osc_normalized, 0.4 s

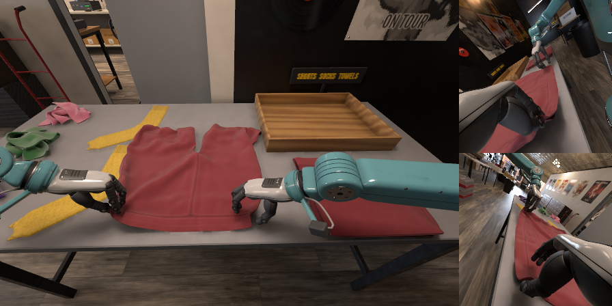R 414 -48 862, -7 23 -97, 46 87 17, 45, tips 16 17 125, 21 76 125, 4 77 126. L 415 274 887, -6 -21 -98, -42 89 -17, 0, tips 13 -37 124, 21 -48 125, 4 -48 126. Base. Head 0 43. Camera 188 0 1279, 73 0 -68, 0 -100 0

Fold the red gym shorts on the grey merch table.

[0.006, -0.185, 0.217, -0.013, -0.017, -0.015, 0.07, 0.000, 0.000, 0.000, 0.000, 0.000, 0.000, 0.000, 0.000, 0.000, -0.016, -0.168, 0.267, 0.005, -0.121, -0.090, 1.00, 0.000, 0.000, 0.000, 0.000, 0.000, 0.000, 0.000, 0.000, 0.000, 0.000, 0.000, 0.000, 0.000, 0.000]
